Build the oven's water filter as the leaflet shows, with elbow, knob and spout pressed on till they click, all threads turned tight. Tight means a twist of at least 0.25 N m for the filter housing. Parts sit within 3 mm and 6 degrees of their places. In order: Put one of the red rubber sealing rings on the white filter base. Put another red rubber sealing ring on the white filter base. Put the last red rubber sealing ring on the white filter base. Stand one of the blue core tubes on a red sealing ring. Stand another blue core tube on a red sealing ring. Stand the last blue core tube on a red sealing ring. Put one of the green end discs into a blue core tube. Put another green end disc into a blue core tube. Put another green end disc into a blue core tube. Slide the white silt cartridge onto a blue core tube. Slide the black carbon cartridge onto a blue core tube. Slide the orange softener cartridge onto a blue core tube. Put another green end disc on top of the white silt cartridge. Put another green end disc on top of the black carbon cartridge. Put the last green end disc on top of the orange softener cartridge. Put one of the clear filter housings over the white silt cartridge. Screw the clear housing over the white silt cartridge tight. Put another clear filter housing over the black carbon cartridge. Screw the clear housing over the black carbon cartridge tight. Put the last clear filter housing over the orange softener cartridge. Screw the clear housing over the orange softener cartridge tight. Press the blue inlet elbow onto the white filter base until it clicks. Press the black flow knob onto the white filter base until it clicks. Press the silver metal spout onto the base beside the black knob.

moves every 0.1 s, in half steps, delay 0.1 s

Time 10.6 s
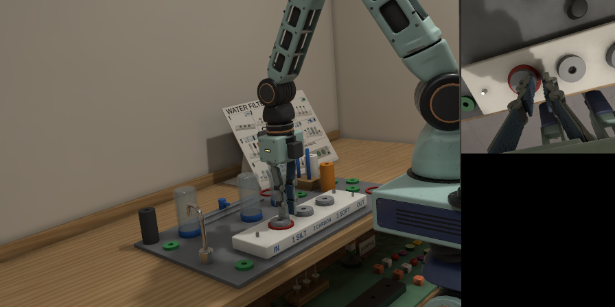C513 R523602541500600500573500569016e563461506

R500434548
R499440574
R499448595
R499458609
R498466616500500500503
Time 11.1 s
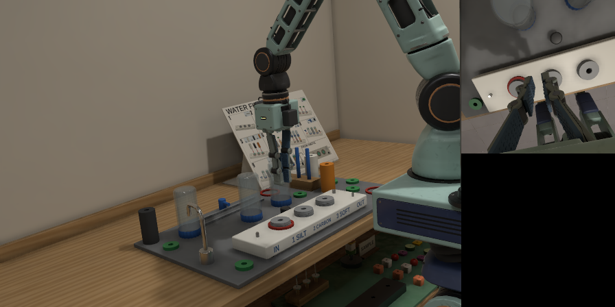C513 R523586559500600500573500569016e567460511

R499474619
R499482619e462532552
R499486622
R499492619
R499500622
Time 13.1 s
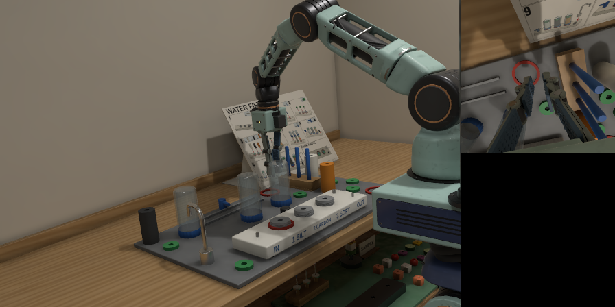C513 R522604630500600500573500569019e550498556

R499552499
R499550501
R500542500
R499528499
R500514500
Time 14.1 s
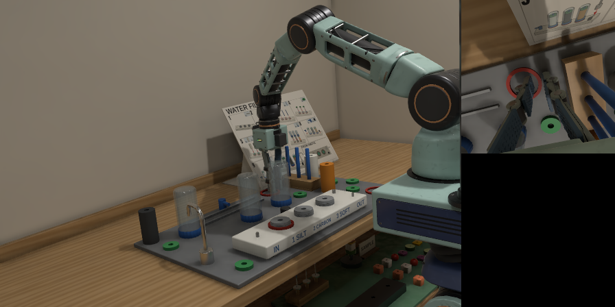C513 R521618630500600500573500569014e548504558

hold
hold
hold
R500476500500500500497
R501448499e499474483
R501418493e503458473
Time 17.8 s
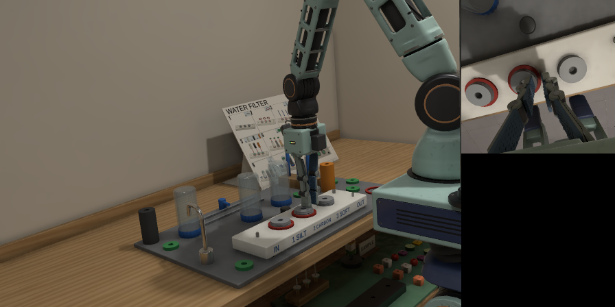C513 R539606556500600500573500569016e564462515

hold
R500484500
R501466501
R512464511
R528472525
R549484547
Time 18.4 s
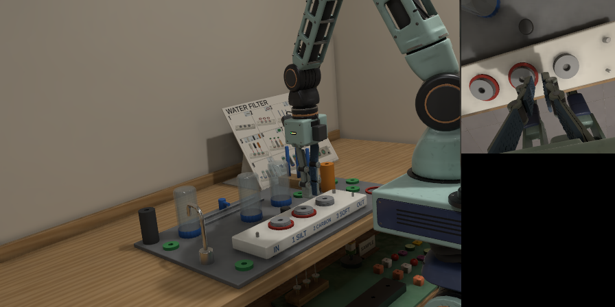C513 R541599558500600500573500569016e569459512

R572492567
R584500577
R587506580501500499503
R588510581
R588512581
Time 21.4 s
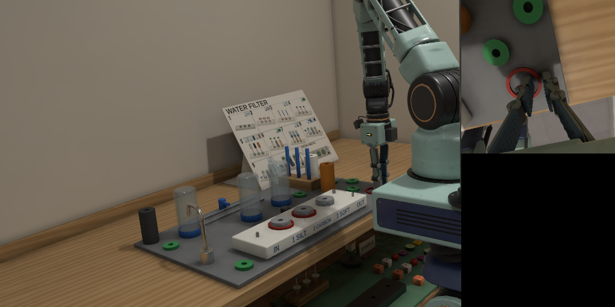C513 R597618609500600500573500569009e582479557

hold
hold
R500500500500500500497
hold
hold
R499478499
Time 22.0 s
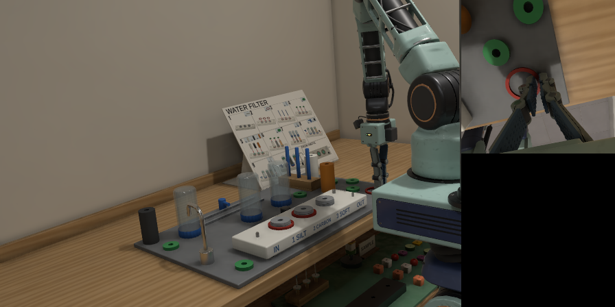C513 R597618609500600500573500569007e582479557

R493454493
R478440480
R460440464
R439450446
R422462431
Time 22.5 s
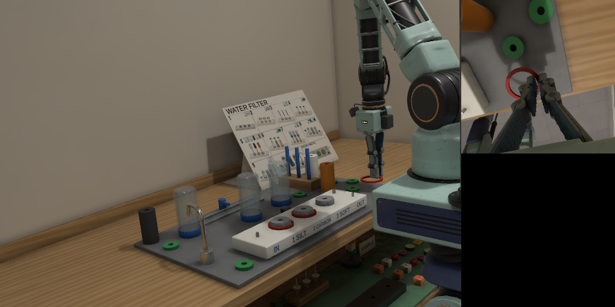C513 R591605604500600500573500569007e580469543

R413478423
R410492420e471476437
R412500419e471482442
R410502420
R424504432
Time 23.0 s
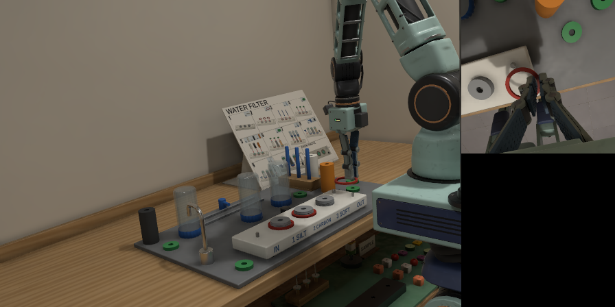C513 R567601582500600501573499569007e572462526

R436508443
R458512463
R476512479
R490508491
hold
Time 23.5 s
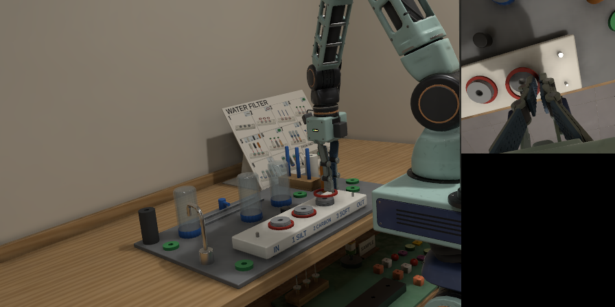C513 R554603571500600500573500569007e569462522

R500500500
hold
hold
R500510500
R500518500500500500509
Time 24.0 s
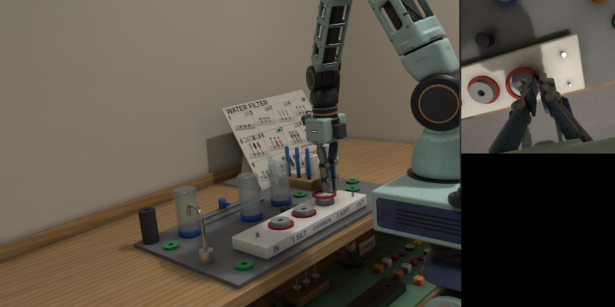C513 R554604571500600500573500569007e569462522

R501514501
hold
hold
hold
hold
R499478501
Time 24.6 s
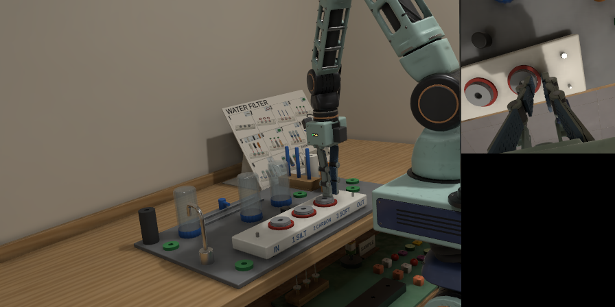C513 R554606571500600500573500569016e568463524

R498452506
R497436524
R496434547500500500504
R490444577
R489458600499500499509
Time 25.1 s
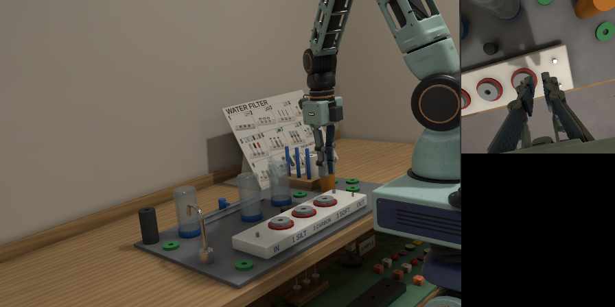C513 R553590581499600500573500569021e573460520

R487468614
R487470620
R487472617
R487472617503500500500e471546563
R488476604
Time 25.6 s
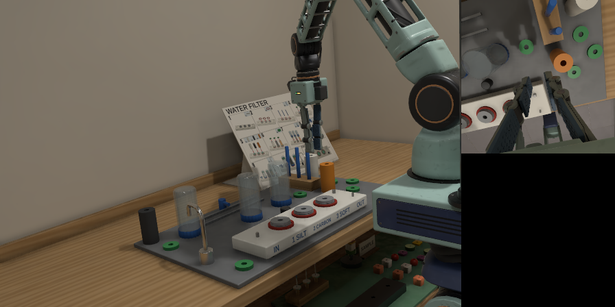C513 R550582613501600499573500569025e565471537

R490480587
R492484563
R495490539
R495494517
hold
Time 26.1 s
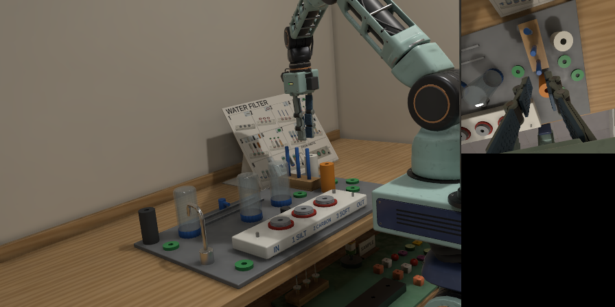C513 R548578628500600499573500569025e563478547

R500500500
hold
R501504501
R501520501
R500540500
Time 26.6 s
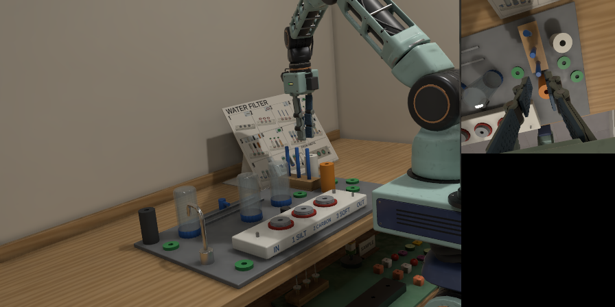C513 R548580628500600500573500569025e563479547

R500556500
R500560500
R500548500
R500534500501500501500
R500516500
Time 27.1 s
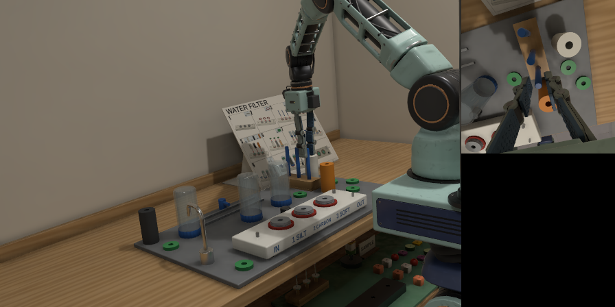C513 R548593628500600500573500569025e561483551

hold
hold
R500500500500500500482
hold
hold
hold
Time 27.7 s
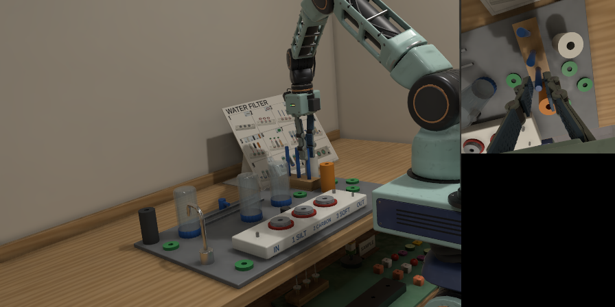C513 R548594628500600500573500569012e561483551

hold
hold
hold
hold
R500476500
R500454500
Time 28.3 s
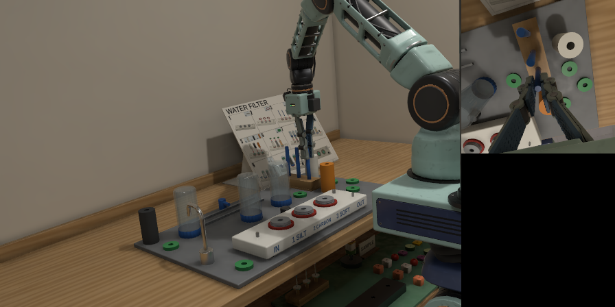C513 R548593628500600500573500569011e561482550

R500444497
R498452493
R491460474
R483472447
R472480417
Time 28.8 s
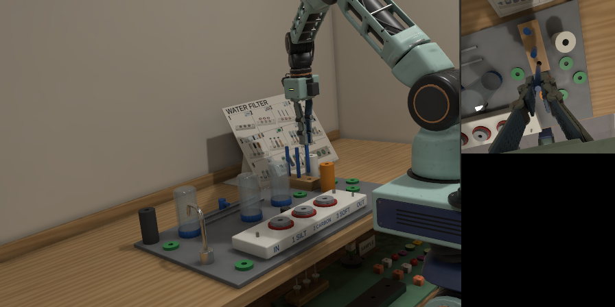C513 R547581624500600501573500569011e563475543

R464486396e498454424
R464492387
R464496387
R464498387
R462498386
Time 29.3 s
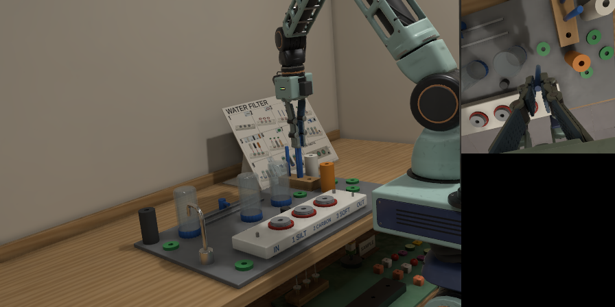C513 R537578595500600501573499569011e566463522

R463498385
R463500385
R462500386
R461502388
R461502388
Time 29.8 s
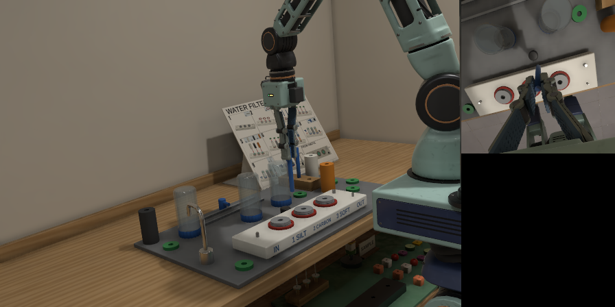C513 R527578564500600501573499569011e574457507

R464502390
R469506403
R474510421
R483514447
R491514468
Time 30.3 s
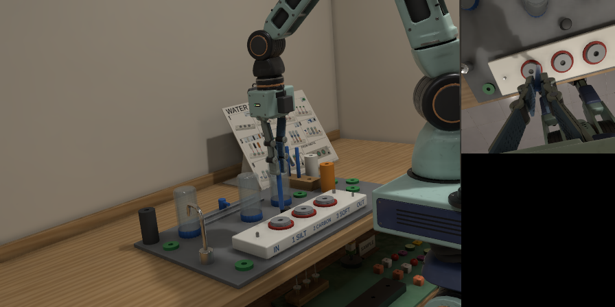C513 R519580538500600501573499569011e577455501

R496510486
hold
hold
hold
R499502501
R500506500
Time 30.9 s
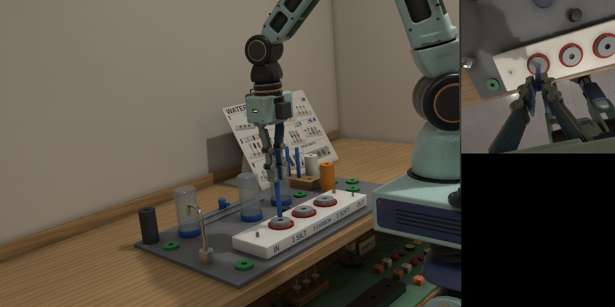C513 R518581536500600500573500569011e576456501

R500508500
R500508500
R500510500
R500510500
R500510500
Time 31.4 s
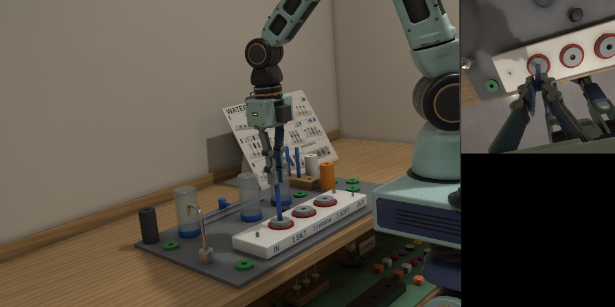C513 R518584536500600500573500569011e574456501

R500510500
R500510500
R500508500
R501506501
hold
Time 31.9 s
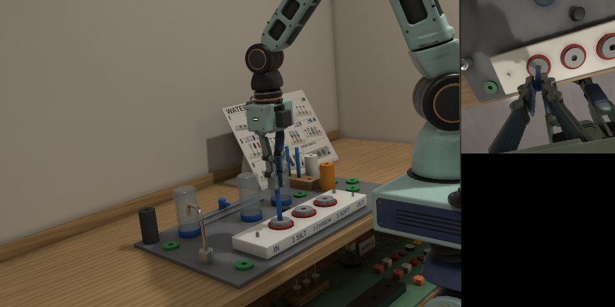C513 R518586536500600500573500569011e572457502

R500500500
hold
hold
R500500500500500500513
hold
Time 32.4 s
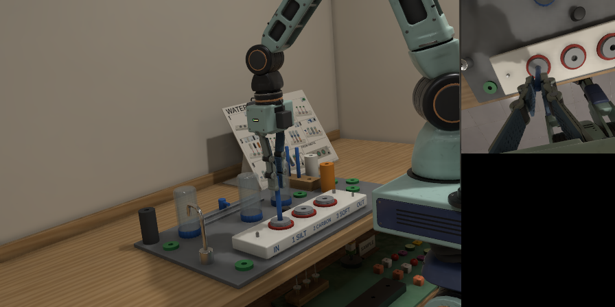C513 R518586536500600500573500569011e572457502

hold
hold
hold
hold
R500488500
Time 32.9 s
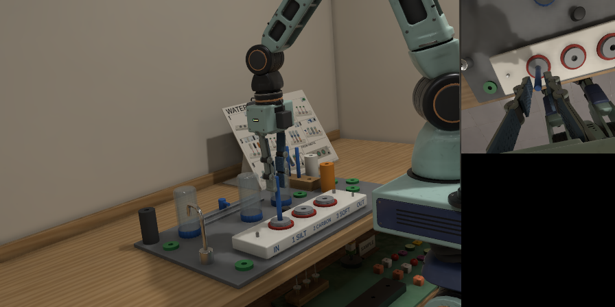C513 R518586536500600500573500569024e572457502

R500466500
R502450504
R505444512
R508450536
R514464563
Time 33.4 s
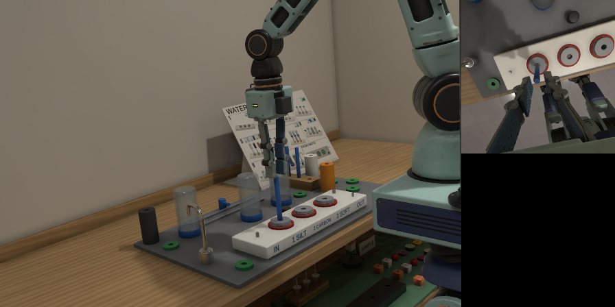C513 R518575538500600500573500569024e580454501

R519480590
R525494608
R527506615
R527510617e450520538
R527510617
